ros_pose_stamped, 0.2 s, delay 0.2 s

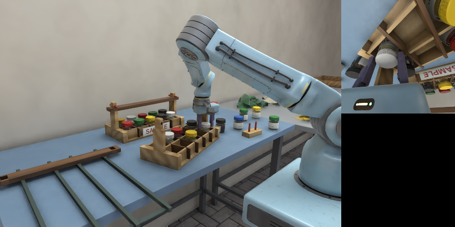R 553 -49 68, 1 1 -100, 26 97 1, 50. Base. Camera -93 696 383, 72 -64 -26, -67 -75 0
pose: {position: {x: 0.5530, y: -0.0485, z: 0.0677}, orientation: {x: 0.130, y: 0.991, z: 0.004, w: 0.004}}
gripper: {position: 0.0501}
base: {forward: 0.0000, left: 0.0000, turn_left: 0.000}

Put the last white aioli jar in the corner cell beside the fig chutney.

pose: {position: {x: 0.5543, y: -0.0462, z: 0.0832}, orientation: {x: 0.130, y: 0.991, z: 0.004, w: 0.004}}
